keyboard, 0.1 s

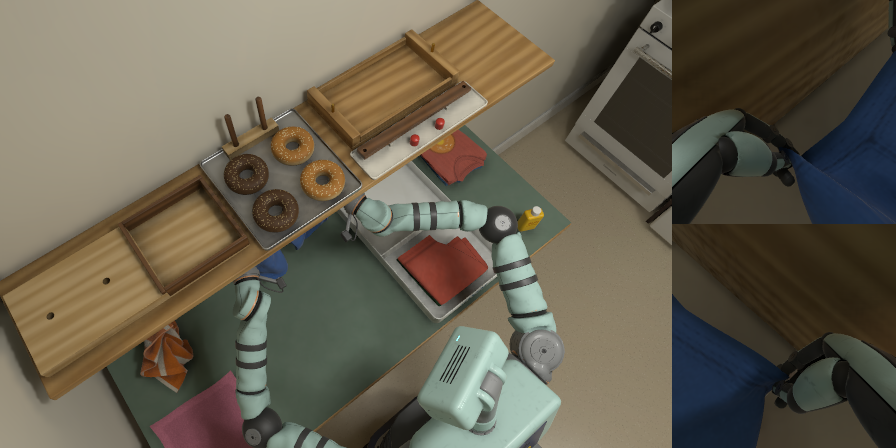R -71 1122 679, -69 53 50, -43 -85 31, 0, tips 12 42 101, 19 48 106, 4 32 99. L -238 1122 548, -23 53 81, 14 84 -52, 0, tips 11 -47 102, 19 -49 106, 4 -30 100. Base. Camera 1473, -1 89 45, 100 1 0

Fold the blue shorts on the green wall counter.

R> d9 f5 s11 l1 L> d9 f6 s11 k1 e1 l1
